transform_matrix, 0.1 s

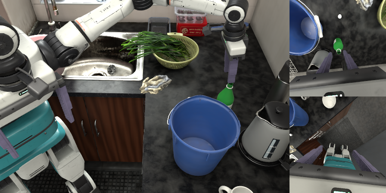R 301 46 410, 0 0 -100, 0 -100 0, 128. L 409 693 260, 11 12 -99, -73 68 0, 48. Camera 706 -15 889, -50 47 -73, 69 73 0
right matrix: 1.000 0.000 0.002 0.301 0.000 -1.000 0.002 0.046 0.002 -0.002 -1.000 0.410; gripper: 0.128
left matrix: -0.671 -0.734 0.105 0.409 -0.725 0.679 0.118 0.693 -0.158 0.003 -0.987 0.260; gripper: 0.048

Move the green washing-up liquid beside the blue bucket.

right matrix: 1.000 0.000 0.001 0.301 0.000 -1.000 0.001 0.046 0.001 -0.001 -1.000 0.410
left matrix: -0.637 -0.763 0.111 0.415 -0.751 0.646 0.136 0.706 -0.175 0.003 -0.984 0.252
